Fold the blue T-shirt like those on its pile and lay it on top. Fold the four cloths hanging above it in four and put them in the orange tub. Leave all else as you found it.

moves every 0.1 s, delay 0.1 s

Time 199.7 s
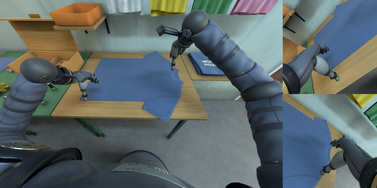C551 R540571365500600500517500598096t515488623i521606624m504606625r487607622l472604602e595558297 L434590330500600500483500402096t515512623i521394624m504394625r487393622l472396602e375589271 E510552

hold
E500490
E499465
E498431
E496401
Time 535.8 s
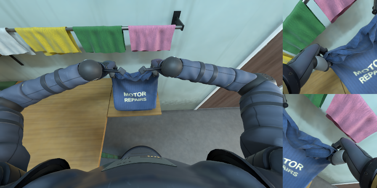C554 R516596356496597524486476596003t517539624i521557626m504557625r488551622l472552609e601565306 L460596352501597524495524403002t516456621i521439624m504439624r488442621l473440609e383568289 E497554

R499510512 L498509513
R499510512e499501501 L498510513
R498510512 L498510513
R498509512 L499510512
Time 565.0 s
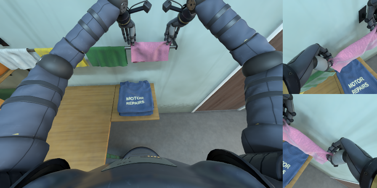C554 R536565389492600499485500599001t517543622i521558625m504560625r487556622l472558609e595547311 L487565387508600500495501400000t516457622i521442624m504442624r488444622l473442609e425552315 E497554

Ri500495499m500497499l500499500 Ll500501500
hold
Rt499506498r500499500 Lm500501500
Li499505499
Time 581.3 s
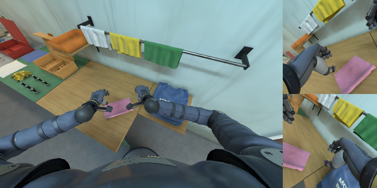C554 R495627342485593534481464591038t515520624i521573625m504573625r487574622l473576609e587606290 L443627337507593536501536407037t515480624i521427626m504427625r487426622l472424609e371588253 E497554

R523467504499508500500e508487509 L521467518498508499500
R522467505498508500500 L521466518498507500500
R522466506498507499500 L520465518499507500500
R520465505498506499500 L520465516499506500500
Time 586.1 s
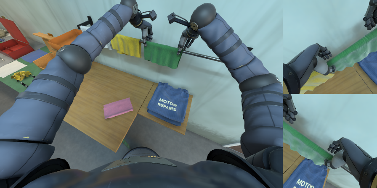C554 R553571380496599512534490594036t516522624i521573625m504572625r487573622l473575609e602562305 L508571402512599505448510415036t515479624i521428626m504428625r487427622l472425609e444545317 E497554

Rt499503500i500497500m500497500r500496500l500497500 Lt500497500i500503500m500503500r500503500l500503500
Ri500498500m500499500 Lt500496500m500501500
Ri500497500m500497500 Lt500498500m500502500
Rt500504500m500499500r500495500l500495500 Lt500496500i500503500m500502500r500506500l500506500
Rt500503500i500497500m500497500r500497500l500497500 Li500503500m500504500r500503500l500503500
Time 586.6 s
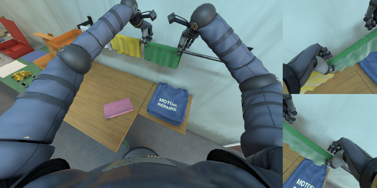C554 R553571380496599512534490594031t515524624i521570625m504571625r487570622l473572609e602562305 L508571402512599505448510415030t515476624i521431626m504430625r488430622l472428609e444545317 E497554

Ri500499500m500499500r500496500l500495500 Lm500501500r500505500l500505500
Rt501507498i500496499m500498499r500497500l500496500 Lm500502500r500499500l501500500
Rt500502500i500499500m500499500 Lt500495499i500503499r500505500l501505500
Rt501506499i500497500m500499500r500498500 Lt500496500i500503500m500504500r500501500l500501500
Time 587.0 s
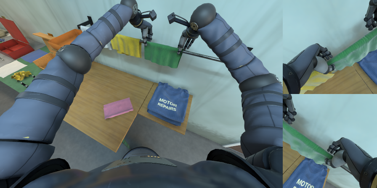C554 R553571380496599512534490594026t515527624i521567625m504568625r487565622l472567609e602562305 L508571402512599505448510415026t515474624i521433625m504432625r488434622l472433609e444545317 E497554

Rt500499500i500502500m500501500 Lt500496499m500501499r500505500l500504500
Rt500505499i500498500m500499500r500498500l500499500 Lt500497500m500502500r500499500l500499500
Rt500502500i500498500m500497500r500501500l500501500 Lt500494499i500501500r500504500l500504500
R500500500t500504499i500499500m500499500r500500499l500499500 Lt501489498i500504499m500503500
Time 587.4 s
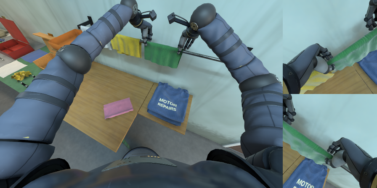C554 R553571380496599512534490594023t515528624i521565625m504567625r487563622l472565609e602562305 L508571402512599505448510415022t515473625i521436625m504435625r487437622l472436609e444545317 E497554

Rt501509498i500497499m500499500r500499500 Lt501485496i500506498m500504499r500504500
Rt500502500i500501500r500498500l500497500 Lt501488497i500504499l500502500
Rt500506499i500498500m500499500r500498500 L501500501t501488497i500504499r500502500
Rt499500500i500502501m500501500l500499500 Lt501486497i500505499m500501500
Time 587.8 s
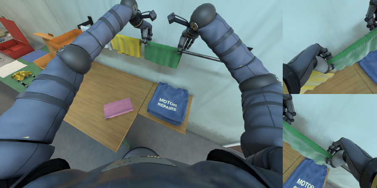C554 R553571380496599512534490594021t515529624i521564625m504566625r487562622l472563609e603562305 L508571402512599505448510415018t515471625i521438625m504439624r487441622l472439609e444545317 E497554

Rt500505499i500499500m500499500 Lt501485496m500501500l500501500
Rt501511497i500496499m500497499r500499500 Li499506499m500502500
Rt500501500i500501500m500501500 Lt501486496r500501500l500502500
Rt500506499i500499500m501500500l500499500 Lt501488497i500505499
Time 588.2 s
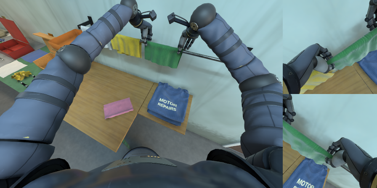C554 R553571380496599512534490594018t515530624i521563625m504564624r487561622l472563609e603563305 L508571402512599505448510415017t515471625i521438625m504439625r487442622l472441609e444545317 E497554

Rt501510497i500497499m500499500 Lt500490498i500504499m500501500
Rt501514496i500494498 Lt500491498i500503499r500501500
hold
Rm500499500 Li500504499r500501500
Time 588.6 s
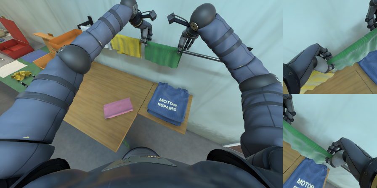C554 R553571380496599512534490594017t515531624i521562624m504564624r488560622l472562609e603563305 L508571402512599505448510415017t515472625i521438625m504440625r487443622l472442609e444545317 E497554

Lt501489498
R501499502i499495499 L501499501t501484496i500507498m500502499
R501497502r500499500 L501498501t501483495m500503499l500501500
R501496502 L501497502t501483495i499508498r500503499
R502495502m500499500l500499500 L501495502
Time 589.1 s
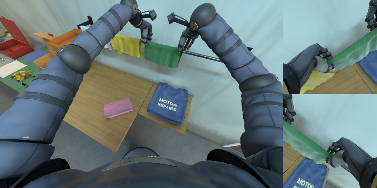C554 R553571380496599512534490594017t515531624i521562625m504563624r488560622l472562609e602562305 L508571402512599505448510415017t515471625i521439625m504440625r487443622l472442609e444545317 E497554

R502495502 L501494501t501482495
R502497502 L502494501m501503499
R501499503i500497499r500499500 L502497502
R502500504t500510498 L502500503l500501500
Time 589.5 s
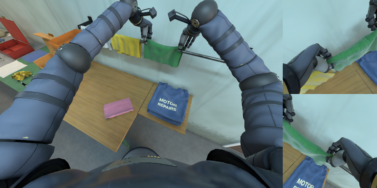C554 R553568380496599512534490593009t516536623i520558624m504562624r488559621l472561609e602561307 L508568402512599505448511415005t516463623i520443624m504442624r487446621l472443609e445544318 E497554

R502500504i500498500m500499500 L502502504i500503499m500501500r500501500e500494500
R502500504l500499500 L501501504e500494500
R501501503i500497500m500498500r500499500l500498500 L500500503e501497501
R501500502t500505498m500498499r500498500 L501500503t500493498i500504499m500501500r500501500l501501500e501496500
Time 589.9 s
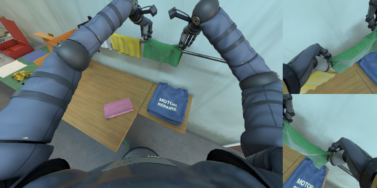C554 R553567380496599512534490593003t516541622i520557624m504562625r488558621l472561609e602561307 L508567402512599505448510415001t516460622i520444624m504443624r487447621l472444609e445542317 E497554

R501499502i500497499m500498499l501498500 L501499502e501497500
R501499501t500505498i500497499m500498499r500498500 L500499501
R500498500m500498500 L500498500t500493498m500502499r500501500l500501500
R499497499l500499500 Li500505498
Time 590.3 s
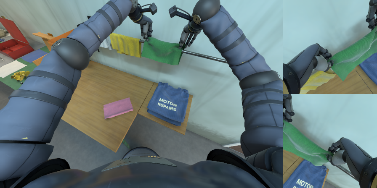C554 R553566380496599512534490593002t516542622i521557624m504560624r488557621l473558609e601560306 L508566402512599505448510415000t516459622i521444625m504443624r487447621l473444609e444541316 E497554

hold
Ri500496499 Lr500501500
hold
hold
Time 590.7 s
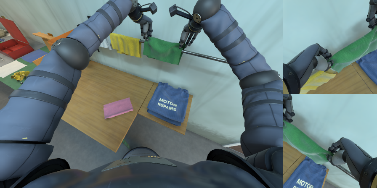C554 R553566380496599512534490593001t516542622i521557624m504559624r488556621l473558609e601560306 L508566402512599505448510415000t516458622i521443625m504444624r487448621l472445609e445540317 E497554

Rt500506499 L500499500
R500500500
Rt500506498r500499500l500499500
Rt500506498i500495499m500498500r500498500
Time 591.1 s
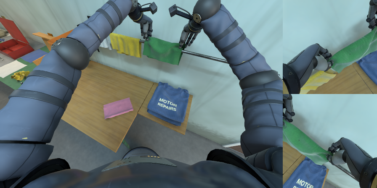C554 R553566380496599512534490594001t516542623i521557625m504559625r488556621l473558609e601560306 L508566402512599505448510415000t516458622i521443625m504444624r487449621l472445609e445540316 E497554

Rm500497499
Ri500494498l500499500
Rt500507497
Rl500499500
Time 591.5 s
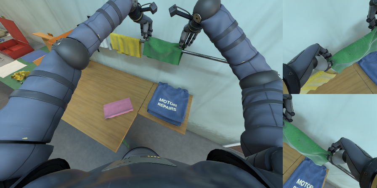C554 R553566380496599512534490594001t516542623i521557625m504559624r488554621l472556609e601560306 L508566402512599505448510415000t516458622i521443625m504444624r487449621l472445609e445540316 E497554

hold
hold
R500494500 L500495499e500493500
R501486499501499500500 L500487499e501488498
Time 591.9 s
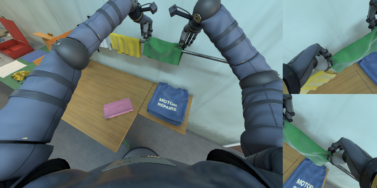C554 R553566380496599512534490594001t516542622i521557625m504559624r488554621l472556609e601559306 L508566402512599505448510415000t516458622i521443625m504444624r487449621l472445609e445539316 E497554

R501476499502499499500 L498475499501499499500e501484498
R501467498503499499500 L498467497502499499500
R499463498503499499500 L497463496503499498500
R499462498504500498500 L496462495504499498500
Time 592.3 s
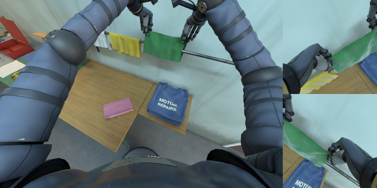C554 R553554380496599515533487594001t516542622i521557625m504558624r488554621l472556609e600553308 L508554401513599507449513415000t516458622i521443625m504444624r487449621l472445609e444532315 E497554

R497463497505500498500e496480505 L495463494504500498500
R496463494505500498500e497480502 L495464493505500497500
R493468489506499498500e498483501 L493468489506499496500
R489475485507498498500 L489475482506498496500
